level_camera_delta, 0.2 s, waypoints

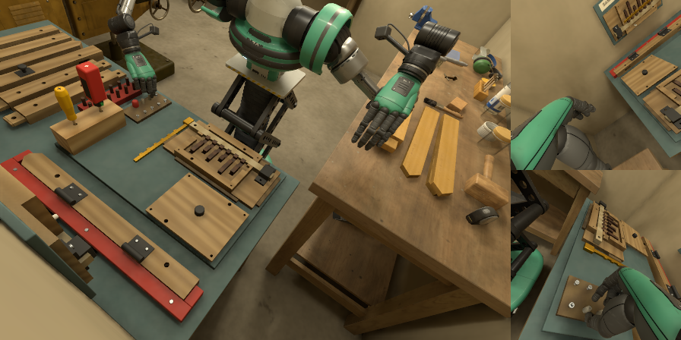R -256 651 824, 1 100 0, 67 0 -74, 9, tips 15 29 125, 15 64 125, 6 43 74, -10 41 66, -21 39 59. L 352 374 479, 0 100 0, 56 0 83, 96, tips 15 12 123, 21 -106 124, 4 -106 125, -13 -107 122, -28 -104 102. Base. Camera 1515, 16 77 62, 98 -21 0

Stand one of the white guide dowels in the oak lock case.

R499514500500500500499t500500500i500500500m500501499r500500500l500500500 L500500500 B500500500
